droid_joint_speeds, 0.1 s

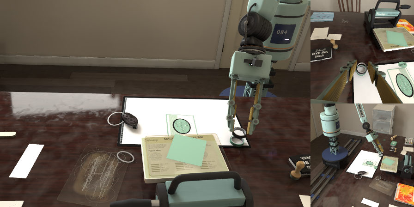R joints 31 61 89 -59 -12 -135, 975 -497 72, 60 -15 -79, -24 -97 0, 47. Torso joints 162. Base. Camera 1682 -832 644, -82 5 -57, 3 100 4

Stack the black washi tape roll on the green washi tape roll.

[0.00, 0.00, 0.00, 0.01, 0.00, -0.01, 0.74, 0.000, 0.000, 0.000, 0.00]
